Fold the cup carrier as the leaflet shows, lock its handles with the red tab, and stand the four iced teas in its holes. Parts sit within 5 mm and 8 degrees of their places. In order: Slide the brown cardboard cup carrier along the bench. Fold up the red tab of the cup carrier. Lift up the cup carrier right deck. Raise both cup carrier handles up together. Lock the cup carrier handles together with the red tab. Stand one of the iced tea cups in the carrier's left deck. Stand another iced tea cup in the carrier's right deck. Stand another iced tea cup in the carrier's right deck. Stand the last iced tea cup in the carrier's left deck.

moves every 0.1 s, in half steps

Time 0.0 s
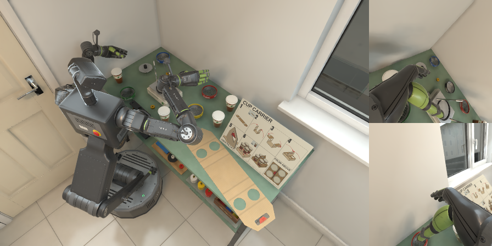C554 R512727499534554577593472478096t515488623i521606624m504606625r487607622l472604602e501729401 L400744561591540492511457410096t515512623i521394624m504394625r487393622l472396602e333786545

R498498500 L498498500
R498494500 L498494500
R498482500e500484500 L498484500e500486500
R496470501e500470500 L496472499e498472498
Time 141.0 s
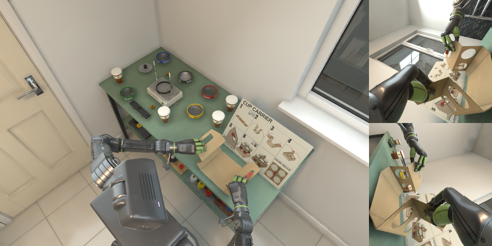C554 R560781369538552576455439565000t523541623i526553626m505552626r489543620l472548609e543775242 L519779410582547532443569544000t515460624i520449626m505449625r487453622l473451609e392757404

R503484496491502492500e460534517 L523498474506500503500i499517493
R502488498493502495500e479518513 L513498482i499515493l499500500
Rt502528485m500491495l501500500e493506507 L506498491
L500498498500500500500i498513494
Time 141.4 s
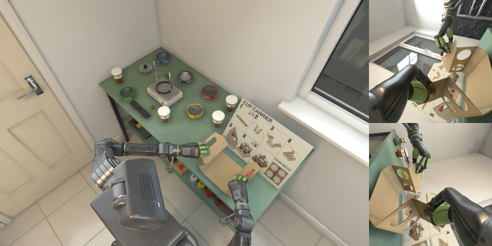C554 R560779368541555573453444568000t523541623i526553626m505552626r489543620l472548609e538779245 L523779407581548534442567546000t515461625i519450625m505449625r487453622l472451609e395762401

Li500516493l499501500
hold
R498500498t501518492i494488495m500495497 L498500498t502482493i499510496m500505497
R498502498t500503499i499498500m500499500 L500502498t500497499i499502499m500501499l500500499
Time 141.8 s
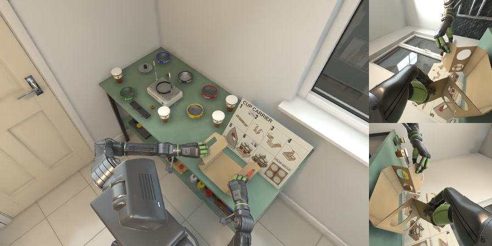C554 R560779368541555573453444568000t523541623i525553627m504552626r489543620l473548609e538779245 L523779407581548534442567546000t516461625i522449626m505449625r487453622l472451609e395762402

R498504498t500498500i501501500m500502500r500502500l500502500 L500504498t500502500i499498500m500498500r500498500l500499500
R500506500t501496500i502503501m500503500r500504500l500504500 L498504498t500504500i498496500m500496500r500496500l499497500
R500506500t499493500i501509500m500511501r500512501l499508500 L498504498t500507500i499490500m500493500r500486501l499490500
Rt495478500i501523498m500519499r499528503l499522501 Lt500520499i499479499m500483500r500480500l499477500
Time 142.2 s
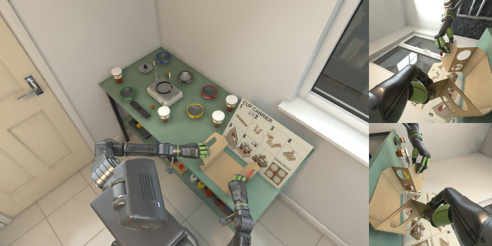C554 R560781368541555573453444568005t523537623i526556627m504557627r489548620l473552609e538779244 L523780407581548534442567546006t515465625i520445626m504445625r487447622l472447609e395762401

R498498498t494469500i498532497m501523499r500531502l501528501 Lt500528499i500469499m500472500r499470500l500470501
Rt494466500i498528499m500531498r499538500l501537497 Lt500532500i500472501m500468501r500468500l500467499
Rt496480500i497521499l500525497 Lt500521500i501478500l501479498
Ri497510500r500514499 Lt500510500m500487500r501486499l502490498
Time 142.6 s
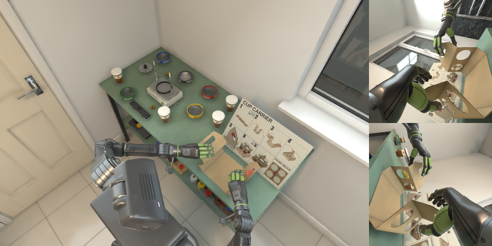C554 R560781368541555573453444568074t516501624i524590625m504590625r488590622l473592608e538779244 L523780407581548534441567546073t515498625i520411626m504411626r487411623l471410609e395762401

Rm500504500r500505500l500504499 Ll501495498
Ri498501500 Lm500497499
hold
hold
hold
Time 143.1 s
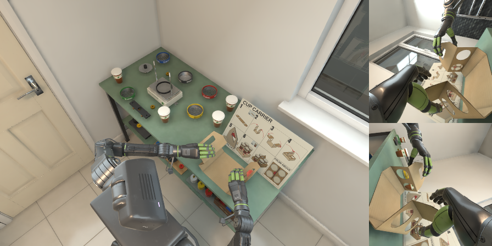C554 R560781368541555573453444568080t515500624i521594625m504594625r488595622l473595607e538779244 L523780407581548534442567546080t515501625i521406625m504406625r488406622l473406608e395762401

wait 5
R495496493 L493496495
R488494486 L486494489
R482492476 L477492482
R475488469e476502473 L468490474
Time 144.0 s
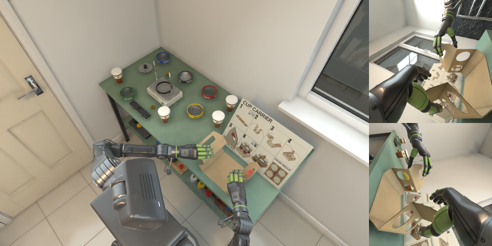C554 R558780366541555573453444568080t515500624i521594625m504594625r488595622l473596607e536779242 L520780405581548534441567546080t515501625i521406625m504405625r488406622l473406608e392762400

R470488464e471500468 L465488471
R470488462e474498465 L463488471
R475488461e479490460 L460488474
R482490456e486482455 L455490482
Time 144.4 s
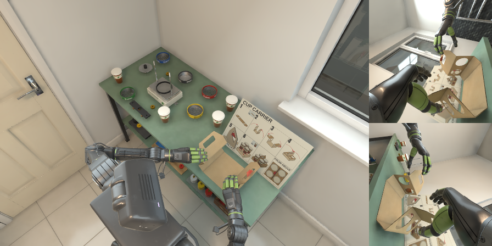C554 R552778357541555573453444568080t515500624i521594625m504594625r488595622l473596607e531778234 L512778399581548534441567546080t515501625i521406625m504405625r488406622l473406608e384762394

R495492446e505460440 L445492498
R507496440e525438429 L441494512
R513496450e533434441 L453494514
R512498466e530444459 L467498512
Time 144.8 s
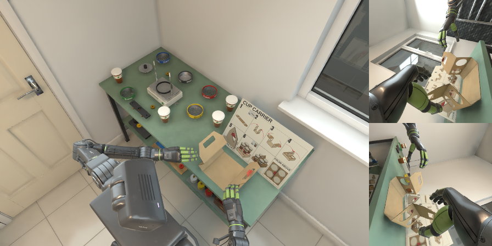C554 R552776346541555573453444568080t515500624i521594625m504594625r488595622l473596607e535766220 L500776400581548534442567546080t515501625i521406625m504405625r488406622l473406608e374751395

R509500483e518468481 L484500509
Re505490495
Re500502500
R500500500e500502500
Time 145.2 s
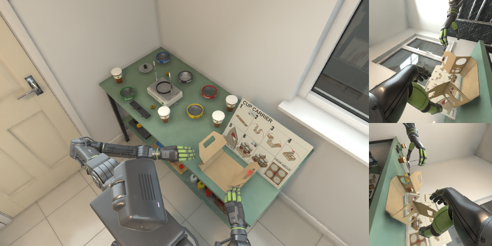C554 R553776344541555573453444568080t515500624i521594625m504594625r488595622l473596607e537762218 L498776401581548534441567546080t515501625i521406625m504405625r488406622l473406608e372748395

Re500502500
Re498500500
Re498500500
Re500500500
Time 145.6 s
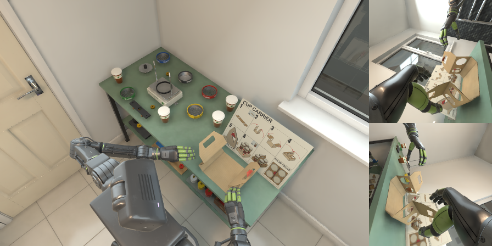C554 R553776344541555573453444568080t515500624i521594625m504594625r488595622l473596607e537762218 L498776401581548534441567546080t515501625i521406625m504405625r488406622l473406608e372748395

Re500500500
Re500500500
Re500500500
hold
Lt500501500i500498500m500506499r500501500
Lt500505500i498494500m500526492r500517498l500506502
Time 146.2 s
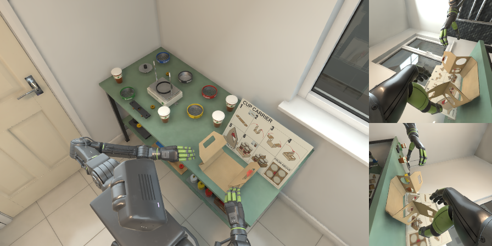C554 R553776344541555573453444568080t515500624i521594625m504594625r488595622l473596607e537762218 L498776401581548534441567546080t515501625i521404625m504409624r488406622l473407608e372748395

Lt500509499i496491499m501542474r501545480l503532500
Lt500510498i495492498m501540458r502551456l507553479
Li498495499m500524461r502533450l505546455
Li498497499r502511469l503521456
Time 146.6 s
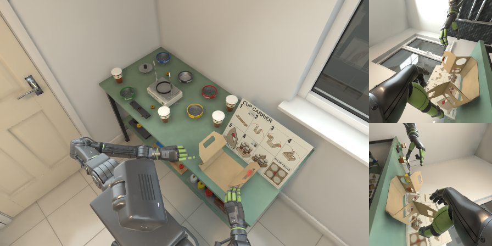C554 R553776344541555573453444568080t515500624i521594625m504594625r488595622l473596607e537762218 L498776401581548534441567546072t515511623i516395624m505455581r490460574l479463577e372748395

Li499499500m501503491r501501490l500501473
Lm501501496r500500498l500499492
Li499500500r500500498l501500498
Lr500499496l500500499
Rt500498500i499503500m500489498r500495500 Ll500499498
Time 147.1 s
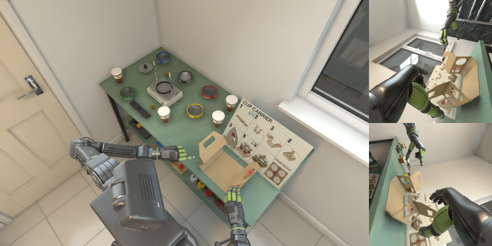C554 R553776344541555573453444568080t515500624i521594625m504594625r488595622l473596607e537762218 L498776401581548534441567546072t515512623i515394624m506457574r490460568l479462561e372748395

Rt500494500i497507500m500468487r500475495l501486504 Lr500500498
Rt500490500i495507500m502453464r501453475l505459497
Rt500491499i495507499m502463458r502453451l507444473
Ri497504499m502483468r502472456l504461454
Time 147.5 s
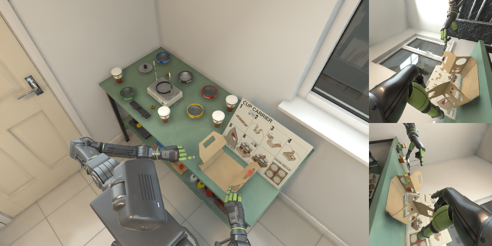C554 R553776344541555573453444568071t515490624i516603625m505547592r489547596l477553603e537762218 L498776401581548534441567546072t515512623i515394624m506457574r490460566l479461560e372748395

Rm501496486r501493471l502486458
Rm500498493l500500479
Rm500500495r500500495l501500496
Rl500500498
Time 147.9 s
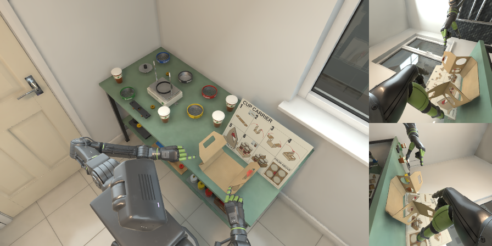C554 R553776344541555573453444568071t515488623i515605624m506543576r490540567l479538562e537762218 L498776401581548534441567546072t515512623i515394624m506457574r490460566l479461560e372748395

hold
Rt500503501i500497501l500501498 Lt500494502i500503501
R498500500499500504500t500511501i500489501 L500500498496500501500t500484502i500511502
R498502500500502510500t500511501i500485501 L498502498489498502500i500511501
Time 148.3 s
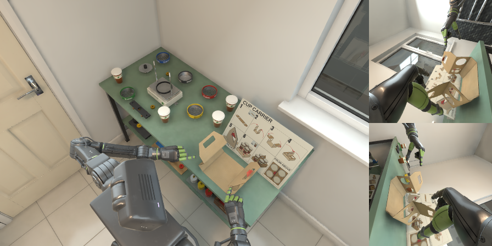C554 R553777344540556573455443569060t516495625i515597625m506544574r490540566l478539560e537763218 L498777401581549533441567544058t515502625i515402626m506457574r490460566l479461560e372748395

R496506497499504518500t500512500i500492500 L497506495481496505500t500491501i500510501
R492510497495506528500t500506501i500494501m500500499r500500499l501500499 L497508493473496505500t500496500i500507501m500500499r500500499l500500499
R491510496496508532500t500502500i500498500m500499500r501500500 L497510493468496506500t500500499i500502500m499500500r500499500l500499500
R490512498496510534500t500506500i500492500r500500499 L497512493466494508500t500495500i500506500m500500499r500500499
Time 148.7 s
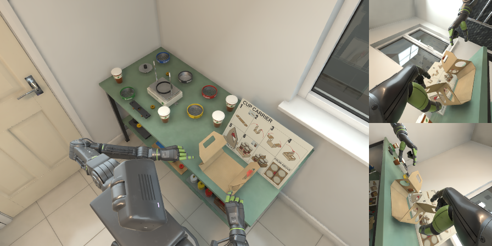C554 R551779343531565570471437572048t516503625i515589626m506543574r490540566l479539559e530767219 L497779399577559524437572527048t515496625i515410626m506457574r490460566l479461559e372749394

R490512498494510535500t500515500i500485500m500500497r500501498l500500498 L497512493464494508500t501483500i501517500m500500497r500500498l500499498
R492512497496508536500t499500500i499502500m500501500r500501500l500500501 L496512491464494508500t500499500i500500499m501500500r499500500l500501500
R492514497496508536500i500506500m500500501r500500501l500500501 L497512493466494508500t500505499m500500501r500500501
R492514497496508536500m500500502l500500501 L497512493464494508500m500500502l500500501
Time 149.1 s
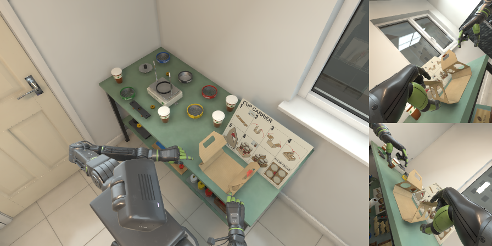C554 R548783342516574566494434575045t515506625i515588626m506543574r490540566l479539560e522774222 L496783397573568510432573504044t515493625i515412625m506457574r490460566l478461559e371751392

R492512497496510536500t500497499 L497514493464494508500
R492514497494510535500 L497514493466494508500i500499500
R492514497494508535500 L497514495466494508500l501500500
R492514497496508536500 L497512495464494508500
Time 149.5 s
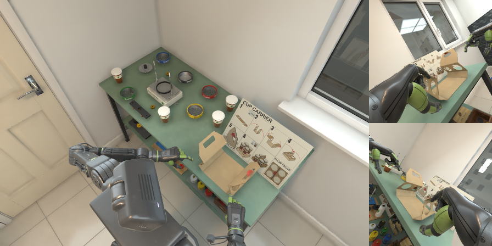C554 R546786341499578562516439577047t515504624i515589626m506544574r490540566l478539560e515777224 L495786395569572494428567482048t515496624i515410625m506457574r490460566l479461559e371753389

R496512499496508536500 L501512496464494508500
R502510502496508536500e482518523 L504508501464494508500
R507506505494510533500e487518528 L507504507464494508500
R511502508494510533500e497516526 L508502510466494508500
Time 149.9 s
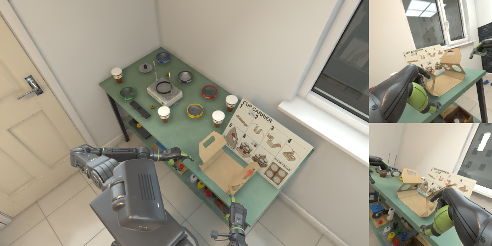C554 R545788342482578560537449578047t515504624i515589626m506544574r490540566l478539560e512781229 L495788395565572476426555461048t515496624i515410625m506457574r490460566l479461559e372755389

R513502508496508536500 L510502512466494508500
R513502508496508536500 L510502512464494508500
R513502508496508534500 L510502512466494506500
R513502508496510536500 L508504510466494506500
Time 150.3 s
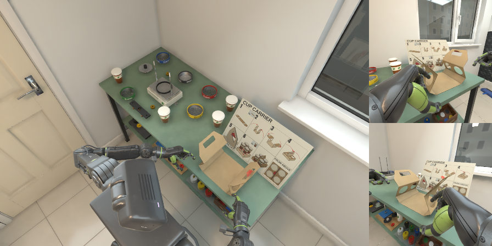C554 R547789344465572559554464576047t515504624i515589626m506544574r490540566l478539560e513783234 L497788397563567460425539446048t515496624i515410625m506457574r490460566l479461559e375758389

R511502508496510536500 L508502510464494508500
R511504508494508533500 L510502512464494508500
R519500518494508533500 L519502520468494508500
R530500528496508532500 L530502528470494507500
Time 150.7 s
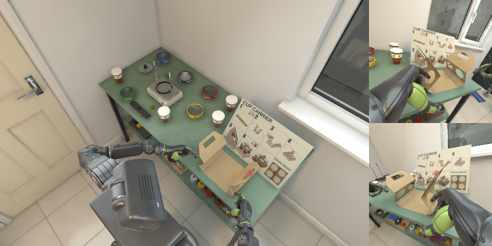C554 R550789347451563560566483573047t515504624i515589626m506544574r490540566l478539560e516785240 L501789400562558447426518435048t515496624i515410625m506457574r490460566l479461559e379761391

R545500545497506528500 L549498543473496505500
R560498562495506526500 L565496558475496506500
R570496574496506522500e559502590 L575496568479496506500
R573494578497504516500e556496593 L579496571485496505500
